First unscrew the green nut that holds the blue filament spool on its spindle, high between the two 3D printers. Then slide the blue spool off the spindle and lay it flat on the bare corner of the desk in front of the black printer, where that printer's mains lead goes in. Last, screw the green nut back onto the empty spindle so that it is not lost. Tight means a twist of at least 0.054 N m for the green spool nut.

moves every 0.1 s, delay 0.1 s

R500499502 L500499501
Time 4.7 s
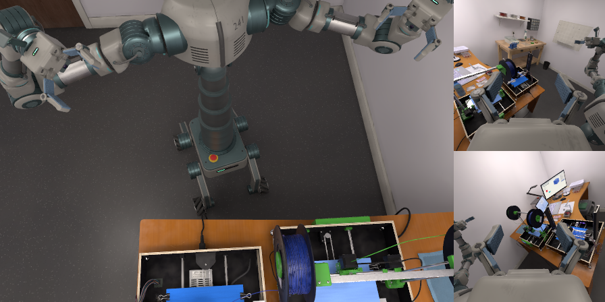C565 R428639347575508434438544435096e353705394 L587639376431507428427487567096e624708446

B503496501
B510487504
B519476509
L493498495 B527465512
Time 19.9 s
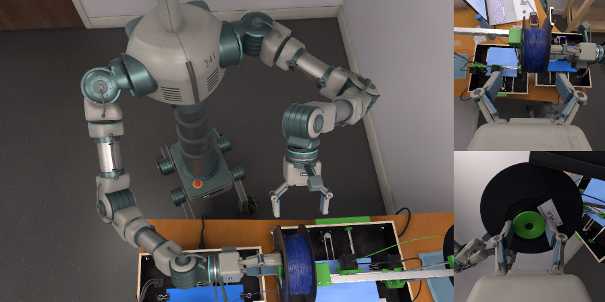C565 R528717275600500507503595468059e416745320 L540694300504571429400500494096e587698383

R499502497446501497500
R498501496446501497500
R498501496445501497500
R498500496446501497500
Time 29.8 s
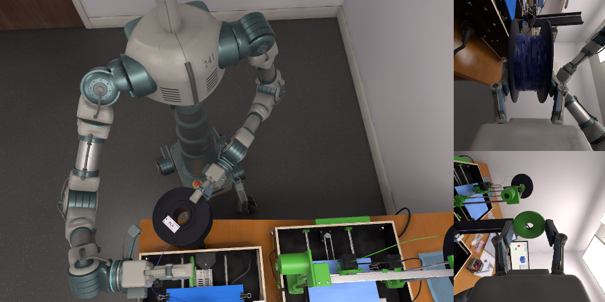C565 R479694269600501506501400497059e392741320 L471777332442507418489401500062e538778447

L475528512499501507500
L483530504499500505500
L489532498
L492533494
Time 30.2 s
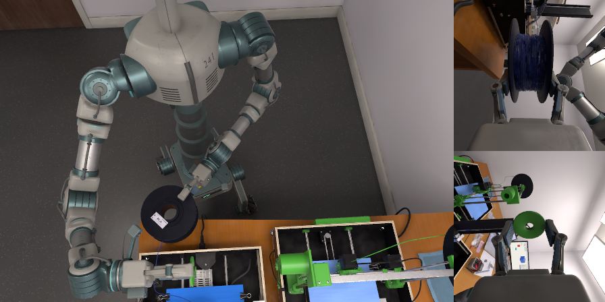C565 R479694268600501506501400497059e392741320 L459791337443501418500400499062e536779446

L495528493
L497521495
L498514497
L499509498e497500491
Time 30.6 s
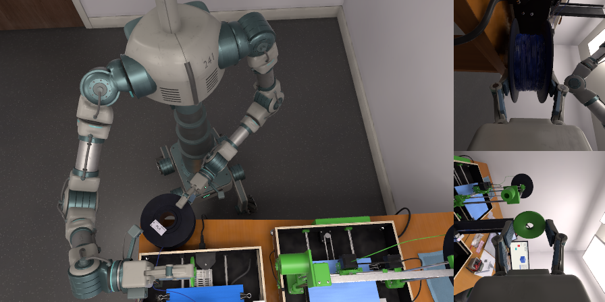C565 R479694268600501506501400497059e392741320 L456805334443500418500400500062e538779435

L500506499e497500494
L501505499
L501502500
hold
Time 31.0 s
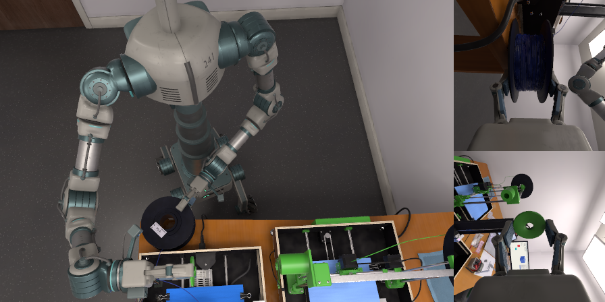C565 R479694269600501506501400497059e392741320 L456809333443499418500400500062e537779431

hold
hold
hold
L500497501499500501500
hold
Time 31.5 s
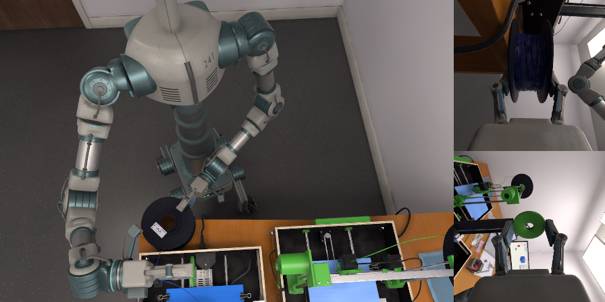C565 R479694269600501506501400497059e392741320 L456809333443499418501400501062e538779431

hold
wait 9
L501498501500500500520
hold
hold
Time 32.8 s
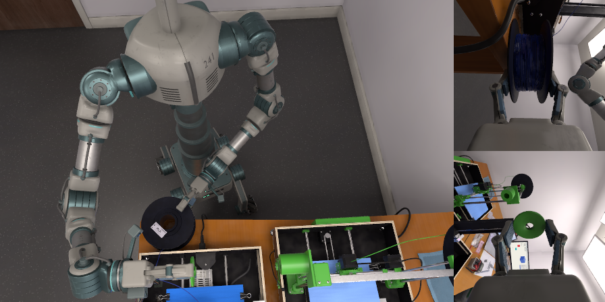C565 R479694269600501506501400497059e392741320 L456809333443499418501400501067e538779431

L500500502
hold
hold
R502499502
R507502503
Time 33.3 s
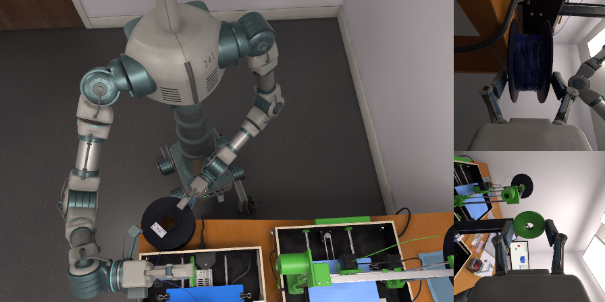C565 R479694269600501506501400497059e392741320 L456809333443499418501400501082e538779431

R515507504 L501499502
R524514505 L505500507501500500500
R533519506 L511500514
R539523507 L517499521500499500500
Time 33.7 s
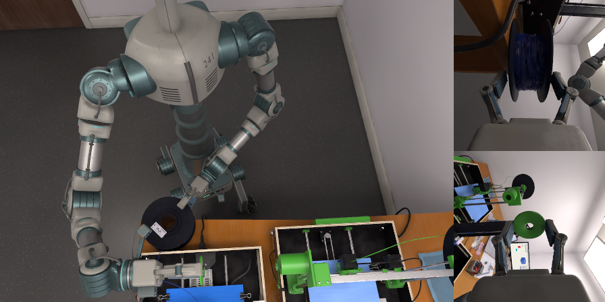C565 R485698269600501506501400497059e395743320 L456810334443499418501400500082e539779432

R542525508 L521496524500498500506
R543526508 L528490518500496500500
R542525508 L534483510499493500511
R539520507 L537479503499490500500
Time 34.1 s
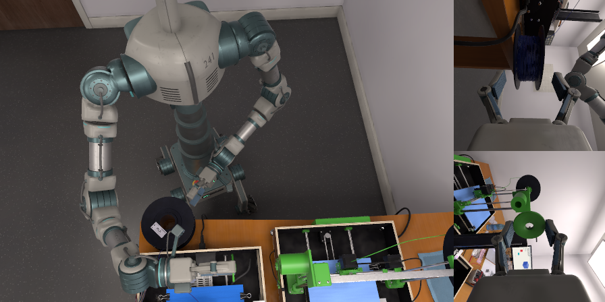C565 R501708272600501506501400497059e405748323 L464809342444500417500400499086e545777442

R535513505 L536479499499489500503e496496531
R532506504 L528483499499491500500
R529501503 L519488500500494500500
R521499503 L510492500
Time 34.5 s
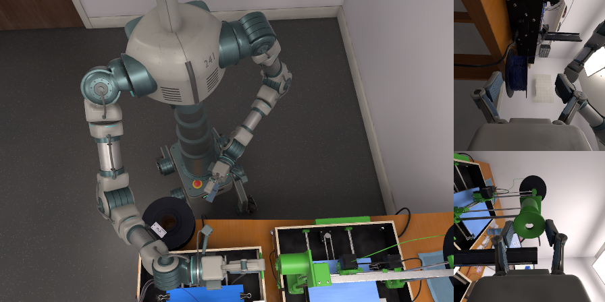C565 R518717274600501507501400497059e416750324 L480801343457500410500400500096e546775455

R513498502 L503496500499499501500
R509498501
R507498502
R504498502
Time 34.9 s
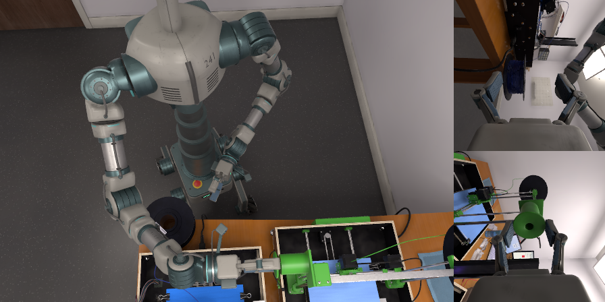C565 R527717275600501506501400498059e421748323 L484799343460500408500400500096e546774457

hold
L500499501
hold
hold
R501498502523500501500
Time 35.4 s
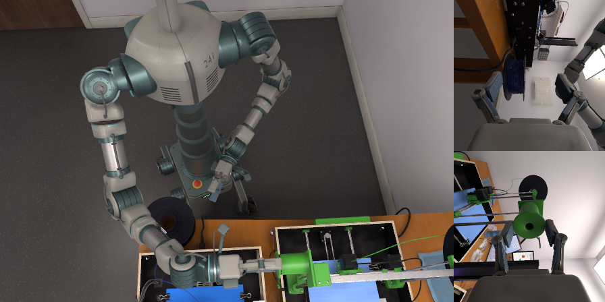C565 R528717275600501506501400498059e422748323 L483799342460500408500400500096e546774456

R501498501546500502500e503499500
R502498501554500503500
R502498501555500503500
R502498501554500502500
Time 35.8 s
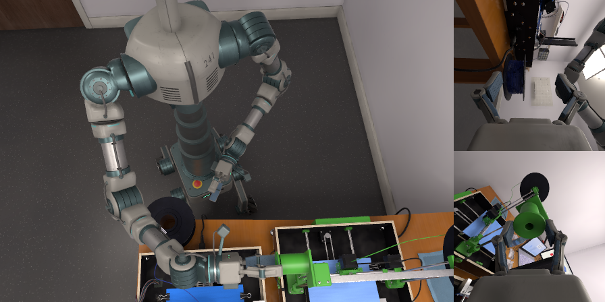C565 R528717275600501506503411454059e422748323 L483799342460500408500400500096e546774456

R502498501554500502500
R502498501555500503500
R502498500555500503500
R502498500554500503500e501499499
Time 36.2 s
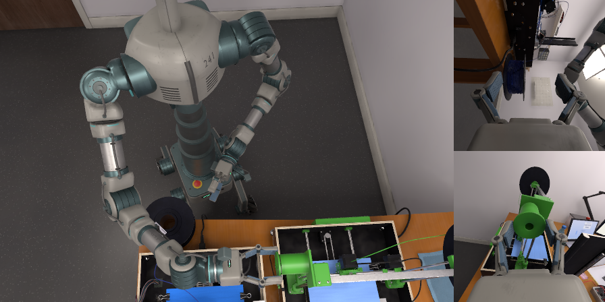C565 R528717275600500507507485401059e420747322 L483799343460500408500400500096e546774456

R502498500554500503500
R502498500555500502500
R502498500555500502500
R501499500554500503500
